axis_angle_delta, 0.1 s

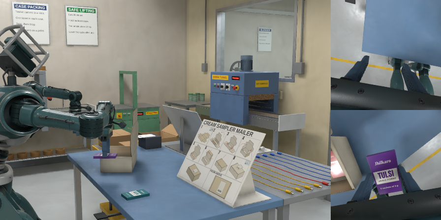R 396 -190 926, 0 -1 -100, -47 -88 1, 57. L 375 306 941, -1 0 -100, 0 -100 0, 74. Base. Camera -85 -1750 1327, 45 89 -13, 89 -45 -1

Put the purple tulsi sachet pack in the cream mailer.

right position: 3.3 5.0 -0.1; rotation: 0.59 -0.42 -0.69 0.9; gripper: 5.4
left position: 0.0 0.0 0.0
